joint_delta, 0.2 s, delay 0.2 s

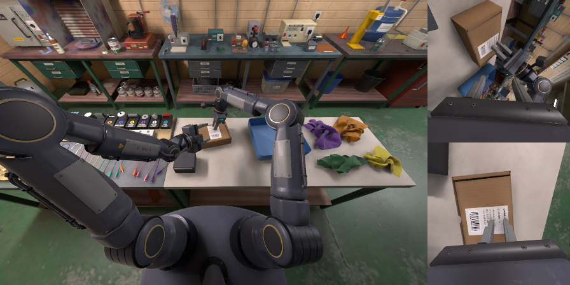R joints -5 66 26 54 -33 71 -72, 607 -4 73, -5 20 -98, 97 24 0, 20. L joints -6 23 7 134 158 31 -74, 469 36 184, 71 -56 -42, 59 15 80, 60. Torso joints 372. Base. Head 0 54. Camera 45 0 690, 59 0 -81, 0 -100 0

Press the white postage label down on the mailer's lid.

R503472505505508522495540 B500500500 E499500
